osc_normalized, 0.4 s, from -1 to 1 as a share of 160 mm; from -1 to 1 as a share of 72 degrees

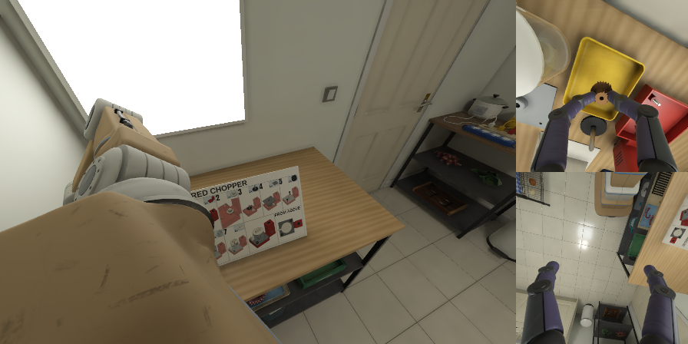R 410 -138 559, 0 0 -100, 0 100 0, 126, tips 0 -74 146, 0 74 147. L -130 561 71, 1 0 -100, -26 97 0, 14, tips 0 15 146, 0 -16 146. Base. Head 57 40. Camera 58 75 721, 41 64 -65, 84 -54 0

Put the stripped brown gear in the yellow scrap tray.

[0.000, 0.000, 0.000, 0.000, 0.000, 0.000, -1.00, 0.000, 0.000, 0.000, 0.000, 0.000, 0.000, -0.007, -0.027, -0.120, 0.000, 0.000, 0.000, 1.00, 0.000, 0.000, 0.000, 0.000, 0.000, 0.000, 0.000, 0.000, 0.000, 0.000, 0.000]
